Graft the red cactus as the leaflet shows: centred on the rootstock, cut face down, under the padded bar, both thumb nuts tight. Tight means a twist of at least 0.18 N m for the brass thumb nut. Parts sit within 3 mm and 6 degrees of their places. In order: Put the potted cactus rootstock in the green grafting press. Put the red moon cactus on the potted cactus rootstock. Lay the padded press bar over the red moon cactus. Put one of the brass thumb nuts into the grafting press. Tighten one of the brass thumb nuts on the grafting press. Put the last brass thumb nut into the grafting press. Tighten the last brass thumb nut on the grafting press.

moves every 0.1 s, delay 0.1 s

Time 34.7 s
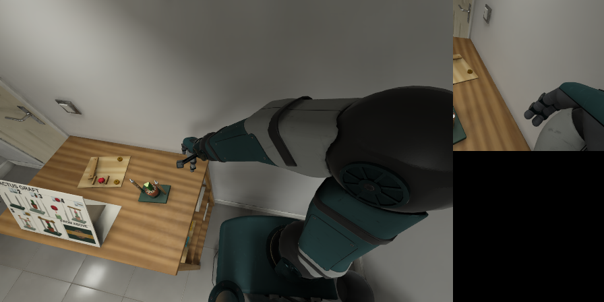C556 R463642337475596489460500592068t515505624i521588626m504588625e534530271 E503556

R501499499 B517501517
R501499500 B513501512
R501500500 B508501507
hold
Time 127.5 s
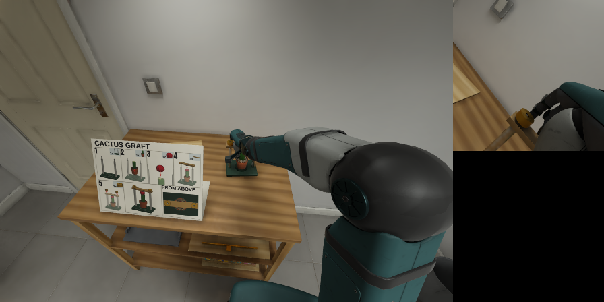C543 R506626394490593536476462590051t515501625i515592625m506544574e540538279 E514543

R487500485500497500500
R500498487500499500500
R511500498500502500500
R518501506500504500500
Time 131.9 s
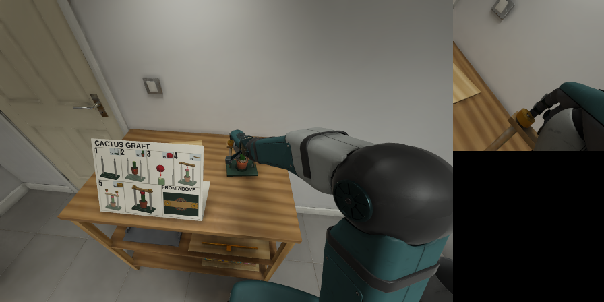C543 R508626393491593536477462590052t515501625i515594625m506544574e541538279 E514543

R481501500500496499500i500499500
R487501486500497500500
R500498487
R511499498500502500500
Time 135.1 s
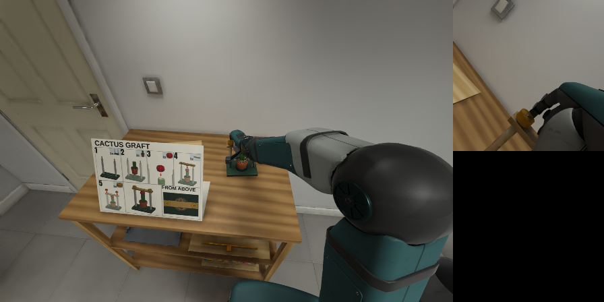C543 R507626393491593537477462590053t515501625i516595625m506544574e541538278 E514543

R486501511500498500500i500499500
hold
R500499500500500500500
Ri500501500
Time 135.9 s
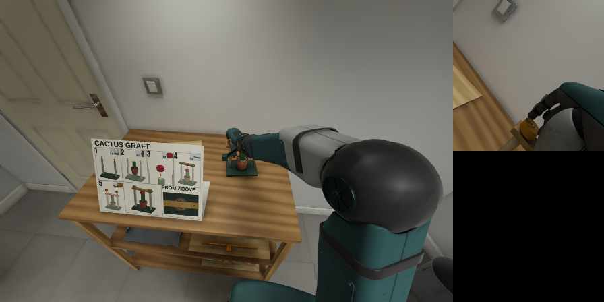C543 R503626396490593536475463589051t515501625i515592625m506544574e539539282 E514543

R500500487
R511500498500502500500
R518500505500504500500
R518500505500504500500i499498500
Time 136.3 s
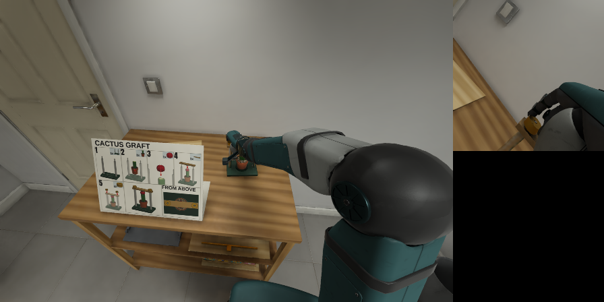C543 R505626392490593536475462589053t515501625i516595625m506544574e540538278 E514543

R505500508500501500500i498496500
R488500511500498500500i499495500
R481500500500497500500i500499500
R486500486500497500500
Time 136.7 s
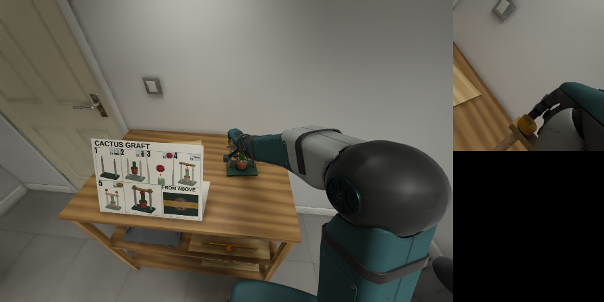C543 R504626395490593536475463589051t515501625i515591625m506544574e540539280 E514543

R500499487500499500500
R511500498500502500500
R518501505500504500500
R519500505500504500500
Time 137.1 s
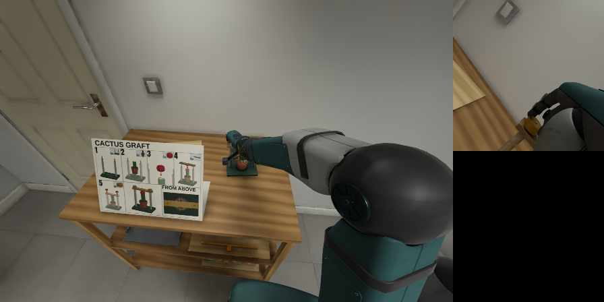C543 R505626392490593536475462589052t515501625i516594625m506544574e540538278 E514543

R505499508500501500500
R488500510500498500500i499496501
R481501500500497500500i500499500
R486500486500497500500
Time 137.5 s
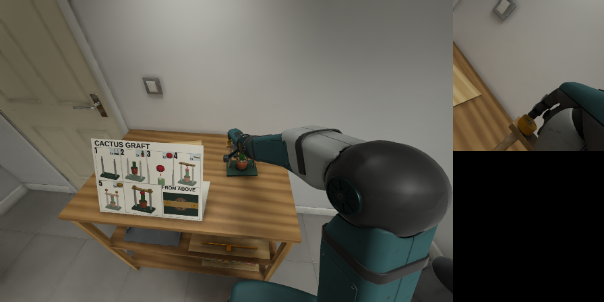C543 R504626395490593536475463589051t515501625i515591626m506544574e540539280 E514543

R500498487500499500500
R511500498500502500500
R518501505500504500500
R518500505500504501500
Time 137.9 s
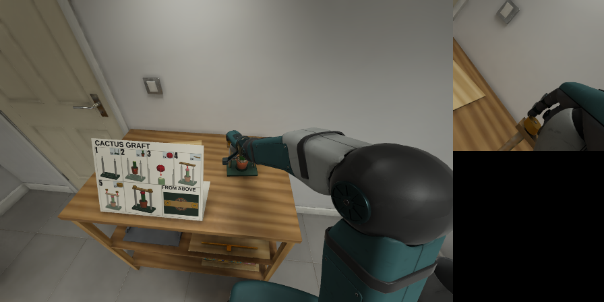C543 R504626392490593536474462589052t515501625i517593625m506544574e540538278 E514543

R505499508500501500500i498496501
R488500511500498500500
R482501500500497500500i500499500
R487501485500497500500
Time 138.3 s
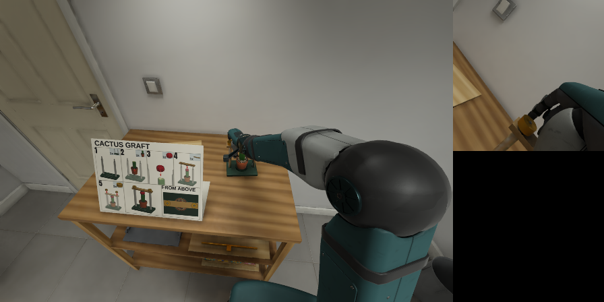C543 R504626395490593536475463589051t515501625i515591626m506544574e540539280 E514543

R500498487500499500500
R511499498500502500500i500501500
R518501506500504500500
R518500505500504500500
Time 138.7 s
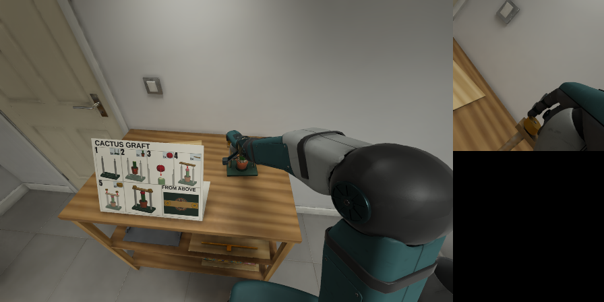C543 R505626392490593536475462589053t515501625i516594625m506544574e540538278 E514543

R505500508500501500500i498496501
R488500510500498500500
R481501500500497500500i500499500
R486500486500497500500
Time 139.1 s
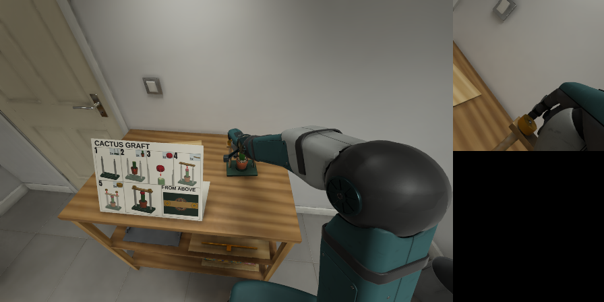C543 R504626395490593536475463589051t515501625i514591626m506544574e540539280 E514543

R500498487500499500500
R511500498500502500500
R518501505500504501500
R519500505500504501500
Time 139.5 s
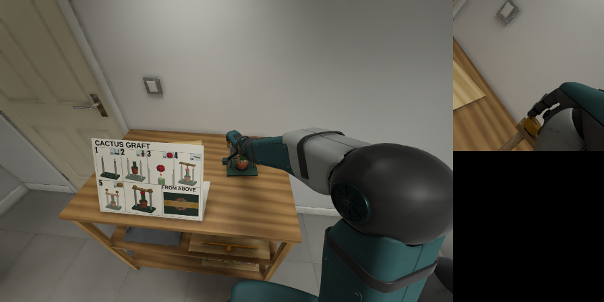C543 R505626392490593536475462589052t515501625i516594625m506544574e540538278 E514543

R505499508500501500500
R488500511500498500500i499496501
R481501500500497500500i500499500
R487500485500497500500
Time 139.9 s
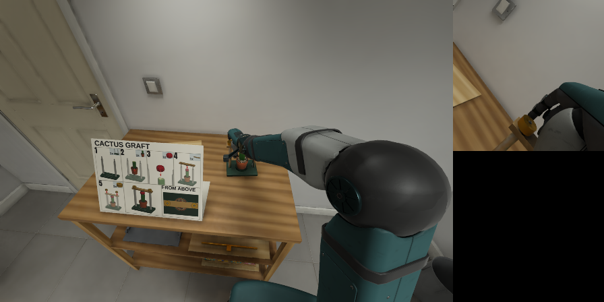C543 R504626395490593536475462589051t515501625i515591626m506544574e540539280 E514543

R500498486500499500500
R511500498500502500500
R518501506500504500500
R519500505500504500500
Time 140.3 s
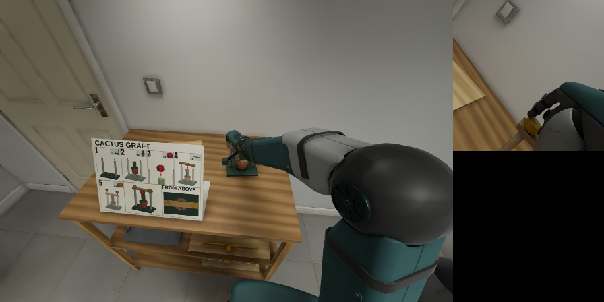C543 R505626392490593536475462589052t515501625i516594625m506544574e540538278 E514543

R505500508500501500500
R489500512500499500500i499496501
R486500511500498500500i500499500
hold
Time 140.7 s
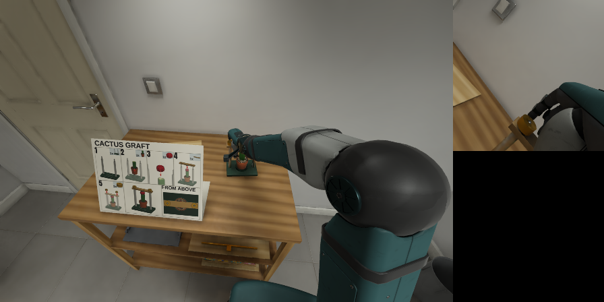C543 R505626395490593536476462589051t515501625i515592625m506544574e540539281 E514543

hold
Ri500501500
R499501499
R495501489500499500500
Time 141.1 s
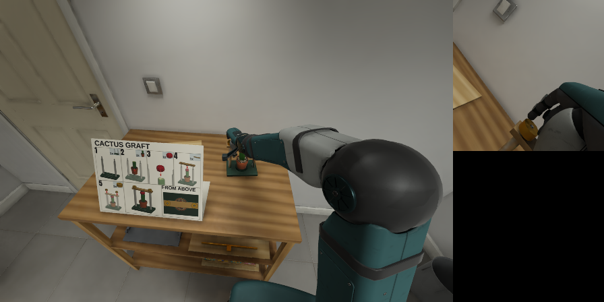C543 R504626396490593536475462589051t515501625i515592625m506544574e539539282 E514543

R492501481500498500500
R500500487500499500500
R511500499499502500500
R518500505499504500500
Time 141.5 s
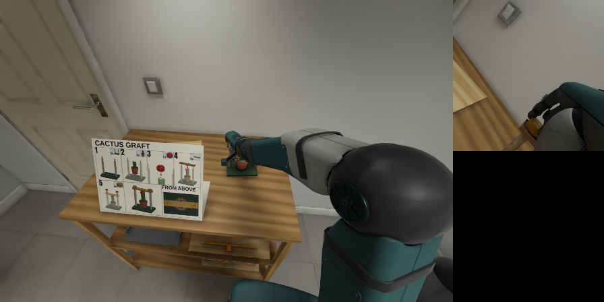C543 R503626392490593536474462589052t515501625i516593625m506544574e540538279 E514543

R518500505500504500500
R505500508500501500500i498496501
R488501510500498500500i499495501
R481501500500497500500i500499500
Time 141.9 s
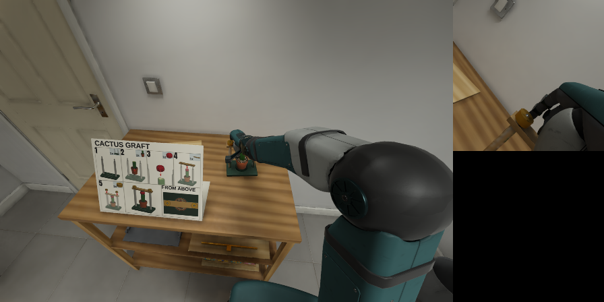C543 R507626394491593536477463590052t515501625i515593625m506544574e540538280 E514543

R486500486500497500500
R500498487500499500500
R511500498500502500500
R518501505500504500500
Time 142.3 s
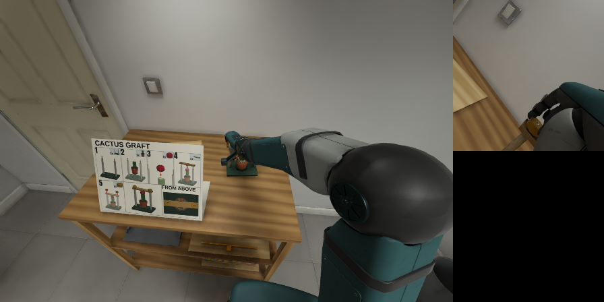C543 R502626391489593536474463589051t515501625i515592625m506544574e540538279 E514543

R519500505500504500500
R505499508500501500500
R488500511500498500500i499495501
R481501500500497500500i500499500
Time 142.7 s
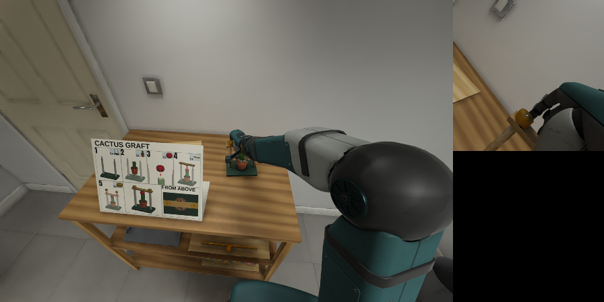C543 R507626394491593536477463590052t515501625i515593625m506544574e540538280 E514543

R487500486500497500500
R500498487501499500500
R511500498500502500500
R518501505500504500500
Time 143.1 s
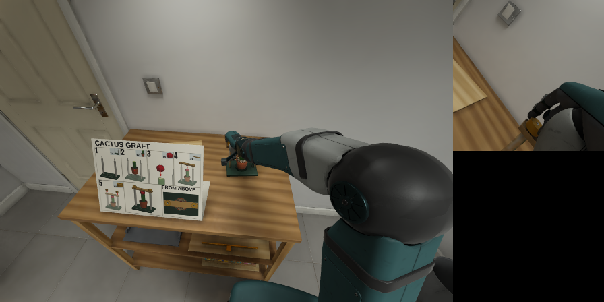C543 R503626392490593536474462589052t515501625i516593625m506544574e540538279 E514543

R519500505500504501500
R505499508500501500500
R488500510500498500500i499496501
R481501500500497500500i500499500
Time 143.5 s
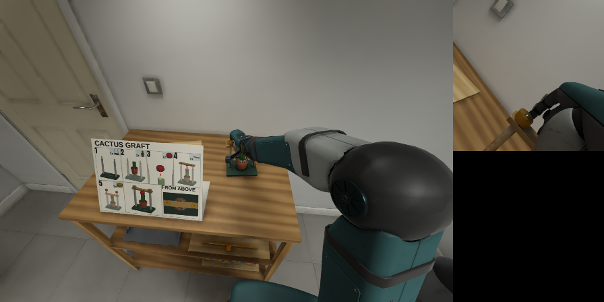C543 R506626394491593536476462590051t515501625i515592625m506544574e540538280 E514543

R486500486500497500500
R500498487500499500500
R511500498500502500500
R518501505500504500500
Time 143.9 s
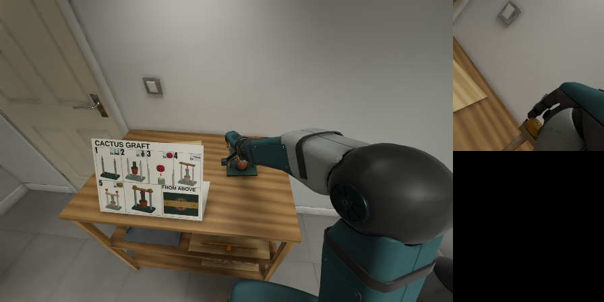C543 R502626391490593536473462589051t515501625i515592625m506544574e540538279 E514543

R519500505500504500500
R505499508500501500500i498496501
R488500511500498500500
R481501500500497500500i500499500
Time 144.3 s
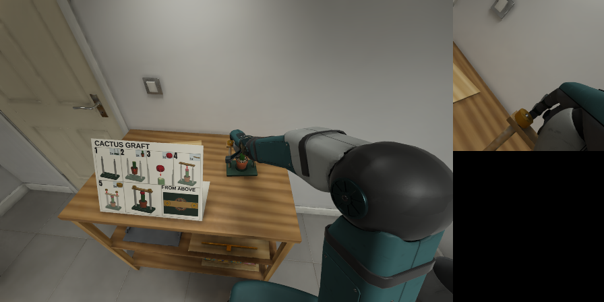C543 R506626394491593536476462590051t515501625i515592625m506544574e540538280 E514543

R486501485500497500500
R500498486500499501500
R511499498500502500500i500501500
R518501506500504500500
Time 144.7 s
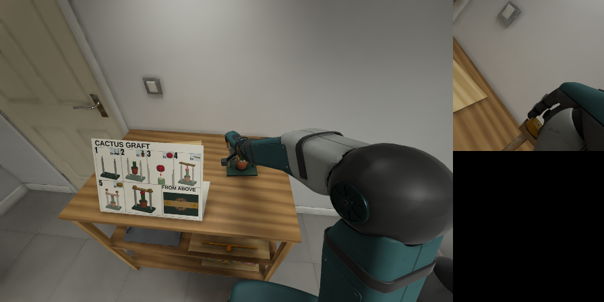C543 R503626391489593536474462589052t515501625i516593625m506544574e540538279 E514543

R519500505500504500500
R505500508500501500500i498496501
R488500511500498500500i499495501
R481501500500497500500i500499500
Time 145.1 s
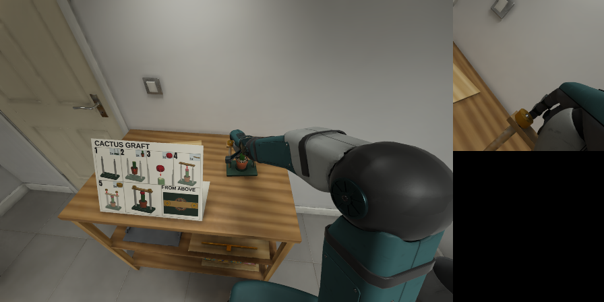C543 R507626394491593536477462590052t515501625i515593625m506544574e540538280 E514543

R487500485500497500500
R500498487500499500500
R511500498500502500500
R518501506500504500500
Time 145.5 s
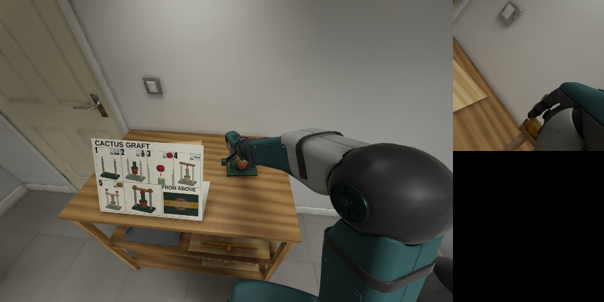C543 R503626392490593536474463589052t515501625i516593625m506544574e540538279 E514543

R519500505500504501500
R505499508500501500500
R488500512500498500500i499496501
R486501511i500499500
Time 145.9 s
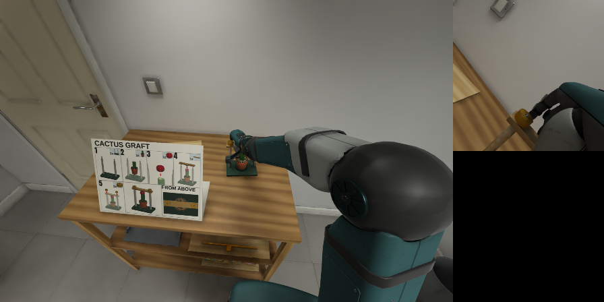C543 R506626394491593536476462590051t515501625i515592625m506544574e540538280 E514543

hold
hold
Ri500501500
R499500498
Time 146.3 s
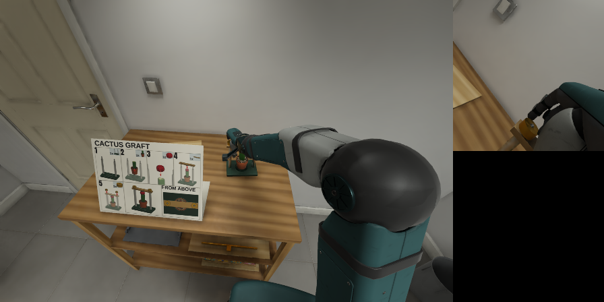C543 R504627396490593536475462589051t515501625i515591625m506544574e539539282 E514543

R495500489500499500500
R492499481500497500500
R499499487500499500500
R511500498499502500500
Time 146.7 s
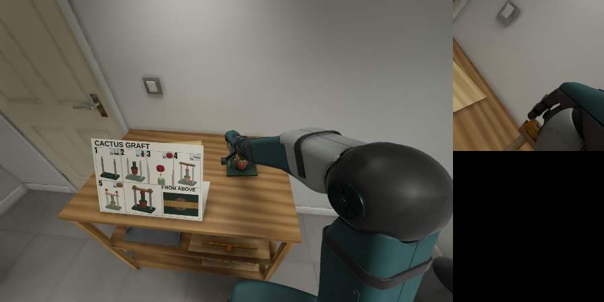C543 R502626392489593536474462589051t515501625i515592625m506544574e539538279 E514543

R518500505499504500500
R518500505500504500500
R505500508500501500500i498495500
R488500510500498500500
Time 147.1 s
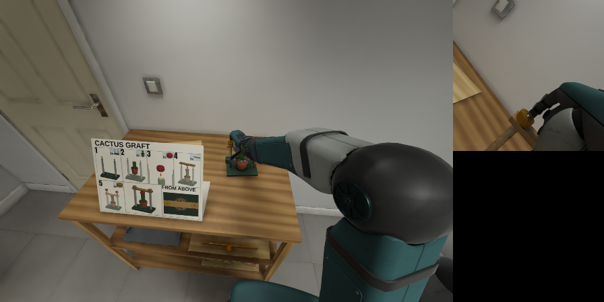C543 R508626393491593536477463590052t515501625i515594625m506544574e541538279 E514543

R481500500500497500500i500499500
R486500486500497500500
R500498487500499500500
R511500498500502500500
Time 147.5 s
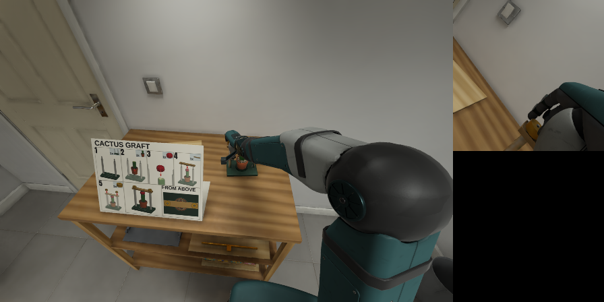C543 R502626391489593536473463589051t515501625i515591625m506544574e539538279 E514543

R518501506500504500500
R519500505500504500500
R505500508500501500500
R488500510500498500500i499496501
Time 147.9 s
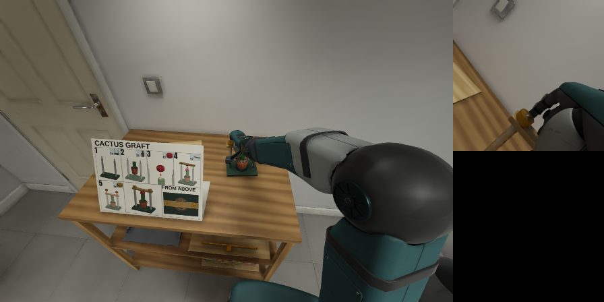C543 R508626393491593536477463590052t515501625i515593625m506544574e540538279 E514543

R481500500500497500500i500499500
R487500486500497500500
R500499487500499500500
R511500498500502500500i500501500
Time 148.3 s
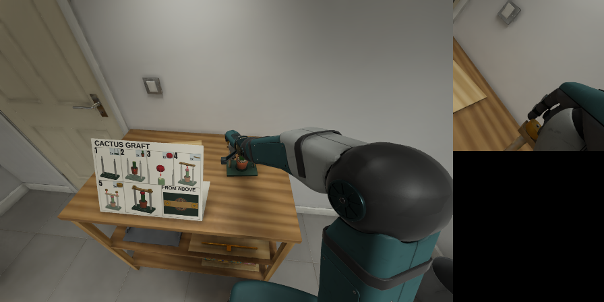C543 R502626392490593536474463589051t515501625i515591625m506544574e540538279 E514543

R518500505500504500500
R519500505500504501500
R505500508500501500500i498496501
R488500511500498500500
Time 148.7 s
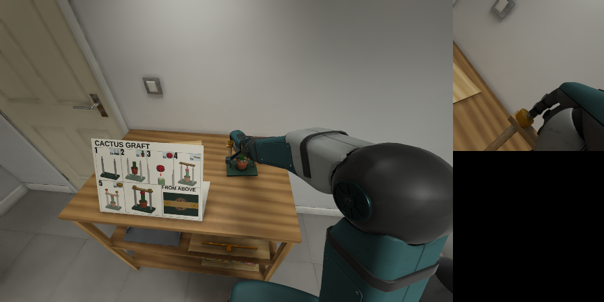C543 R508626393491593536477463590052t515501625i515594625m506544574e540538279 E514543

R481500500500497500500i500499500
R487500485500497500500
R500499487500499500500
R511500498500502500500
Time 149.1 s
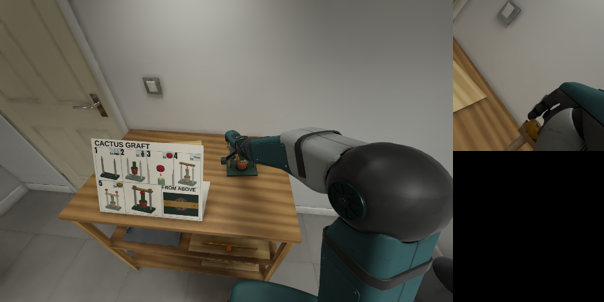C543 R502626391489593536473463589051t515501625i515592626m506544574e539538279 E514543

R518501506500504500500
R519500505500504500500
R505499508500501500500i499496500
R488500510500498500500
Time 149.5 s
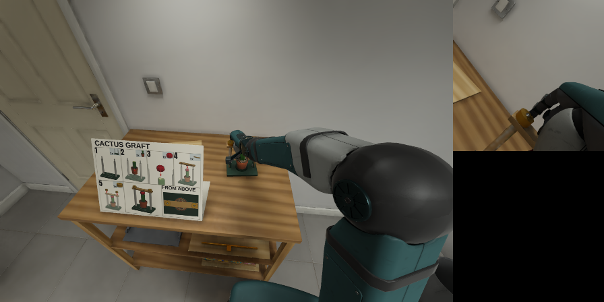C543 R507626393491593536477463590053t515501625i515594625m506544574e541538279 E514543

R481501500500497500500i500499500
R486500486500497500500
R499498487500499500500i500501500
R511500498500502500500
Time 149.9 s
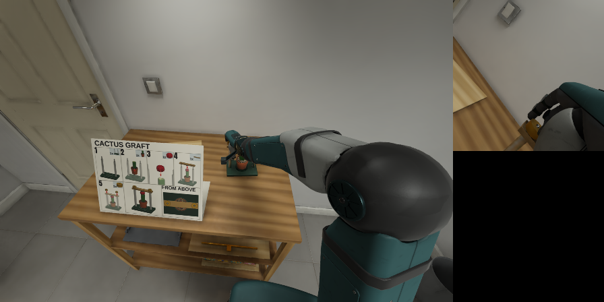C543 R502626391489593536473463589051t515501625i515591625m506544574e539538279 E514543

R518501505500504501500
R519500505500504501500
R505499508500501500500i498496501
R488500511500498500500
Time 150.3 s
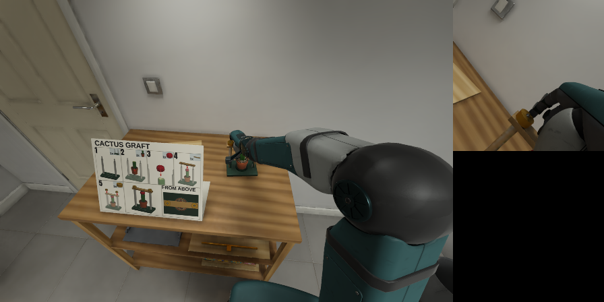C543 R508626393490593536477463590052t515501625i515594625m506544574e541538279 E514543

R481501500500496500500i500499500
R487500485500497500500
R500498486500499500500
R511500498500502500500
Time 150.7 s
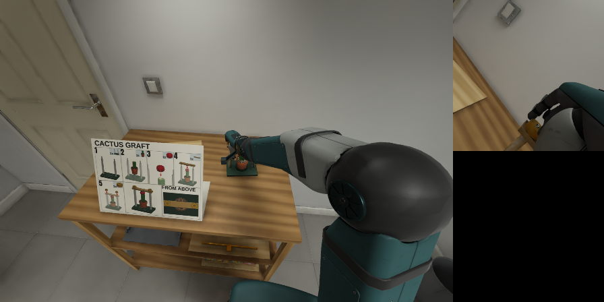C543 R502626391489593536473463589051t515501625i515591625m506544574e539538279 E514543

R518501506500504500500
R519500505500504500500
R505500508500501500500i498496501
R489500512500499500500i499496501
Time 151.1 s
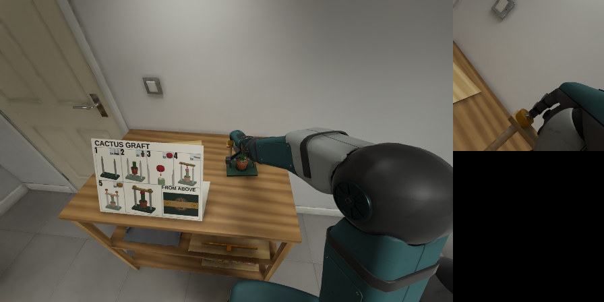C543 R508626393491593536477463590052t515501625i515593625m506544574e541538279 E514543

R486500511500498500500i500499500
hold
hold
hold
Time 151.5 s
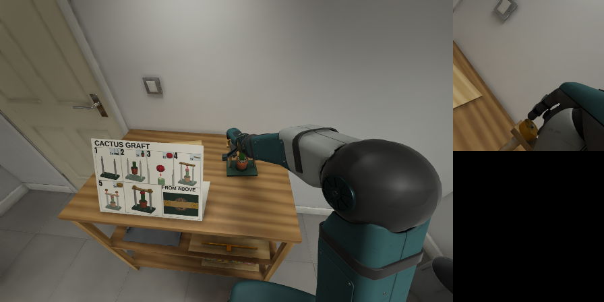C543 R504626396490593536475463589051t515501625i515591625m506544574e539539282 E514543

R495501490500499500500
R492501481500498500500
R500500486500499500500
R511500498500502500500
